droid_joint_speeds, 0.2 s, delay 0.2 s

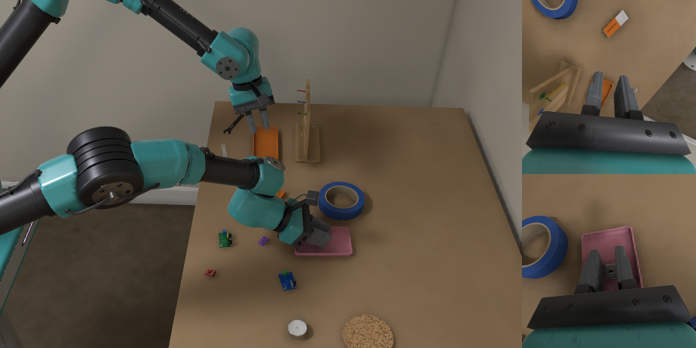R joints -22 73 61 70 -31 108, 849 77 32, 87 0 -50, 0 -100 -1, 20. L joints -1 35 91 -15 40 109, 703 292 183, 24 -17 -95, -96 -19 -21, 20. Camera 707 -823 984, 0 76 -65, 100 0 0

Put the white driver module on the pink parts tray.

[-0.01, -0.06, 0.06, -0.03, 0.00, 0.02, 0.70, 0.00, 0.00, 0.00, 0.00, 0.00, 0.00, 0.79]
